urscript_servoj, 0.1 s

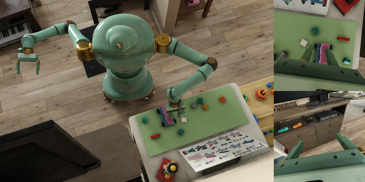R joints -47 17 93 107 -74 74 -86, 182 -641 155, 93 -12 -36, -9 -99 10, 110. L joints 114 59 -89 121 -140 101 36, 570 266 125, 41 5 -91, 10 -100 -1, 43. Torso joints 143. Base. Camera 937 5 1635, -35 3 -94, 11 99 -1
servoj([-0.8271, 0.2933, 1.6150, 1.8642, -1.2850, 1.2830, -1.4978]) # right
rq_move(0) # right
servoj([1.9914, 1.0349, -1.5524, 2.1058, -2.4354, 1.7703, 0.6309]) # left
rq_move(156) # left
set_torso([0.143])
set_base([0.000, 0.000, 0.0000])

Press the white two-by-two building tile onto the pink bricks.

servoj([1.9776, 1.1637, -1.5249, 2.0658, -2.3087, 1.6535, 0.3663]) # left
rq_move(144) # left
set_base([0.000, 0.000, -0.0001])
